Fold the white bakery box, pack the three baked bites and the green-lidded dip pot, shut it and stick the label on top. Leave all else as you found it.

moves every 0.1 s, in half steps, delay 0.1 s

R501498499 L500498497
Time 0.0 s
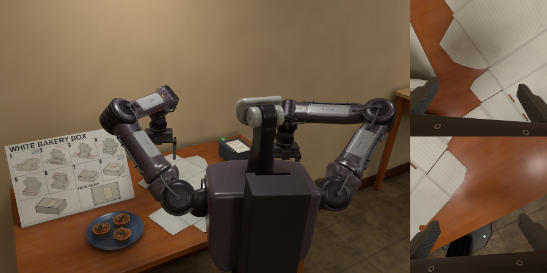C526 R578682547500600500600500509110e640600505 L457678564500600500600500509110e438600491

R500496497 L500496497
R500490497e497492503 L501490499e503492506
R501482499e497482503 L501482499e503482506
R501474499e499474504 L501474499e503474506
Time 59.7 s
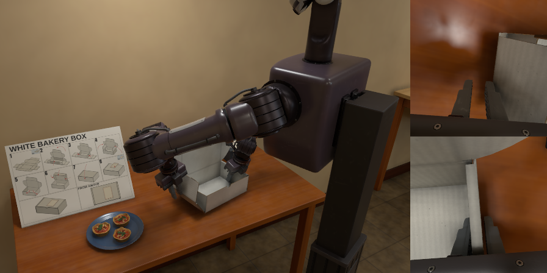C526 R532712579475593526572500569015e617618591 L478692524523595523569468565031e467601439

L521484519524500473500
L529498527522500476500
L535508533517500480500
L540514539512500486500
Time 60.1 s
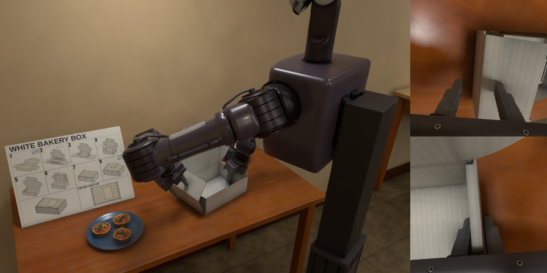C526 R531712579475593526572500569015e616618590 L484691529539584537562446558045e469604435

L542518537506498494500
L538520530497496511500
L528518520490494527500
L517518514485494534500
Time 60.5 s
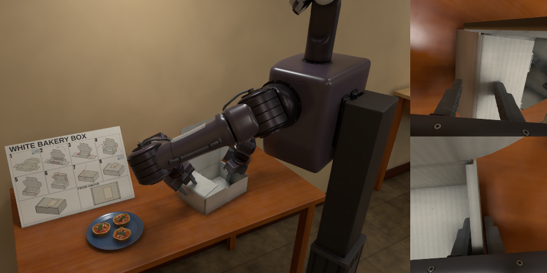C526 R531712579475593526572500569015e616618590 L491695535532587538563451560045e470608440

L508518511484494535500
L503520509484496535500e501500550
L498524507484496535500
L496526507485496537500
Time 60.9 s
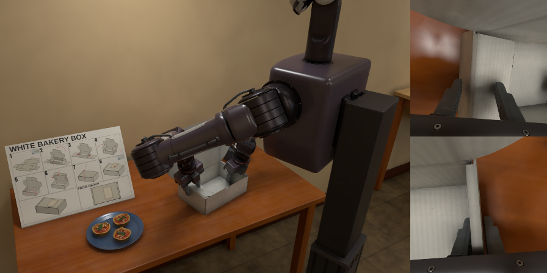C526 R531712579475593526572500569015e616618590 L492699538507596528571475566045e470609449

L494528506487498535500
L494530506491498534500
L491530506498498533500
L487524504505500526500
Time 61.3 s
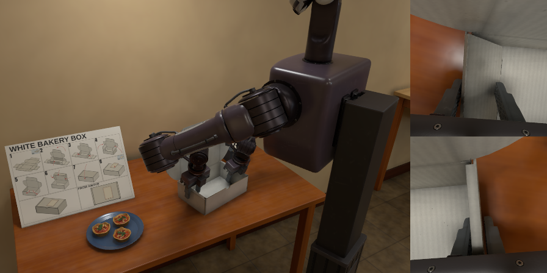C526 R531712579475593526572500569015e616618590 L491705539482596522573498569045e473612459

L482518498510500516464
L480516491508500509500
L483514488506500506500
L492512494
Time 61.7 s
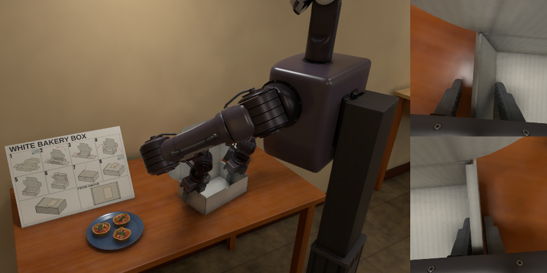C526 R531712579475593526572500569015e616618590 L488708538475593528573499568039e473613455

L493512496
L493508496
L494506497
L496508499
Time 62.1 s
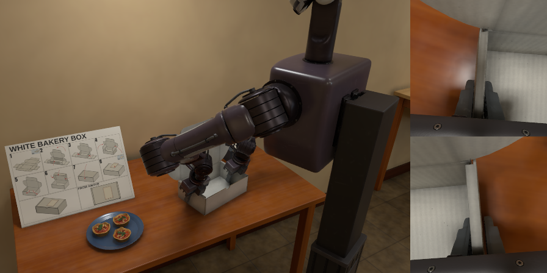C526 R531712579475593526572500569015e616618590 L488709538474592528573499568012e473613455

L496510499
L496514499500500500497
L497516497e500500508
L496520496
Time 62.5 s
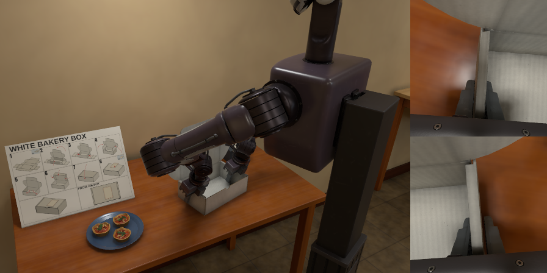C526 R531712579475593526573500569015e616618590 L487710538474592529573499569011e473613456

L497524497
L496528496
L496532496499502499505
L496532496497502503500
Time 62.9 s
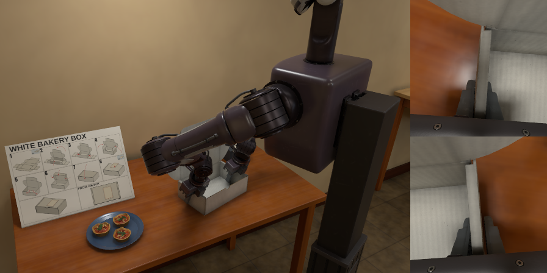C526 R531712579475593526573500569015e616619590 L487711538474593528572500569010e474613457

L494530494493502507500
L494534494491502508500
L493536496493500510500
L493534496
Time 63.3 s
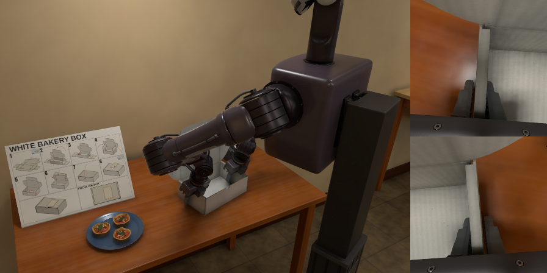C526 R531712579475593526573500569015e616619590 L487712537471593523573506568015e475614459

L494534497498500507500
hold
hold
hold
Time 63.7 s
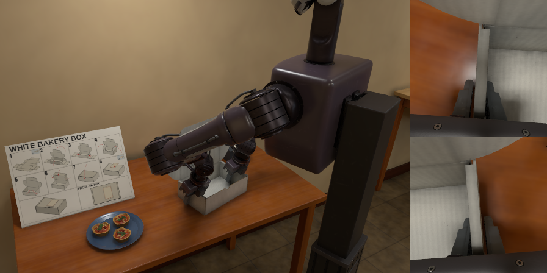C526 R531712579475593526573500569015e616619590 L487712537471593523573506568015e475615459

hold
R500504500503500503510 L499510501507498499510
R499492501 L501492504513498493500
R500488500 L500486506511498497500
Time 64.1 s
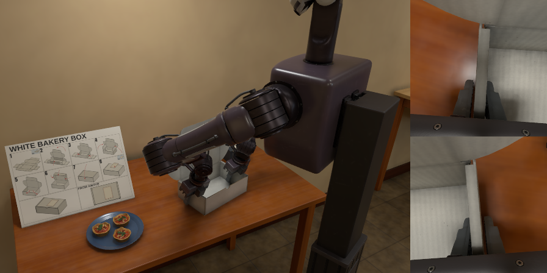C526 R531711579476593527573499569015e616619590 L487711538475593525573501568015e474614456

R501484496501500501500 L500480500e493486496
R506464489497500500500 L510462493500500500500
R510440485494500497500e497486506 L514440486496500496540
R516418482489500491500e487486510 L517418483492500491540
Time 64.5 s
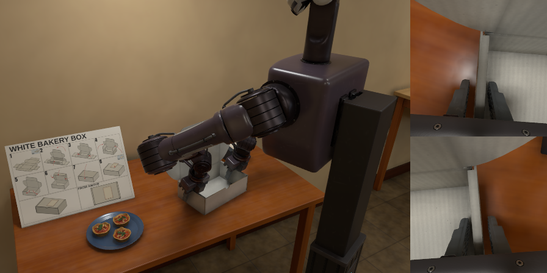C526 R532704578476594525573500569025e618617591 L488703537476594526573500569039e472611455

R523404483487500487500e481484512 L512406475487500487535
R548416506489502489500e508470517 L482424453485500487500
R570434529492502491500e542442526 L450452434485500487500
R586454545496500493500e572430522 L430478425487500490500
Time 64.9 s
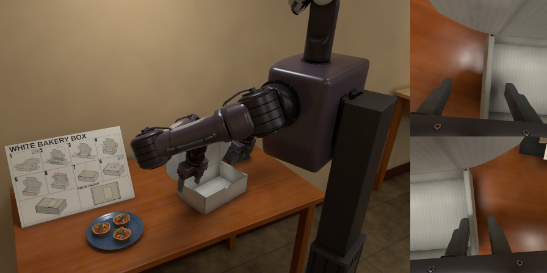C526 R542686579483597518573500568025e621609596 L484688528485598516573500568074e468604449

R590466555 L419492425492500491500
R592474561499500499500 L413498425492500491500
R584476558 L412500427492500494500
R550484535 L413500428492500494500
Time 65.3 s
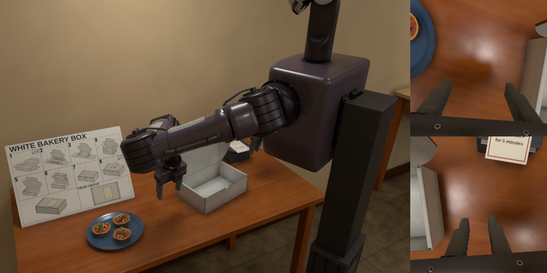C526 R561679592485597517573500568025e642593595 L466686512491599510573500568074e466598434

R517494512 L413502428493500493500
L410502428493500493500e499474467
L412502427493500493500
L416504428492498494500
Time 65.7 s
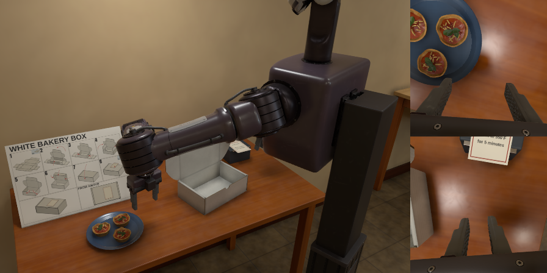C526 R563679594485597516573500568025e644591595 L446687496497600505573499568074e466593425

L423512432492498494500
R503500497 L444546451496500496500
L468576473
L489558489499500501500
